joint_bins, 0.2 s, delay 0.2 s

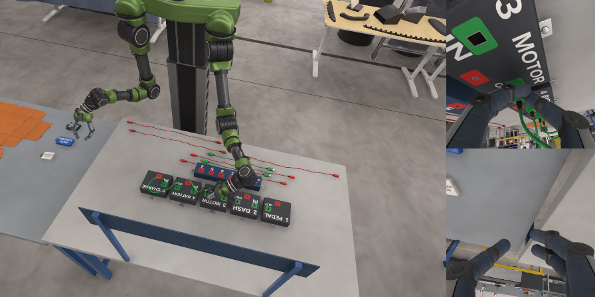R joints 25 -11 130 -19 -61 -121, 489 -406 107, 59 0 -81, -27 94 -19, 27, tips 0 -23 146, 12 21 147, -12 21 146. L joints 28 31 69 59 -89 143, 626 329 74, -11 -58 -81, 89 -41 18, 2, tips 0 12 144, 12 4 141, -12 -18 147. Torso joints 637. Base. Camera 1242 441 1203, -63 -7 -78, -22 97 8

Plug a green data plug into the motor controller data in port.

128 128 128 128 128 128 54 128 128 128 128 128 128 128 128 128 132 119 156 116 126 121 51 128 129 128 128 124 129 128 131 128 128 128 128 128
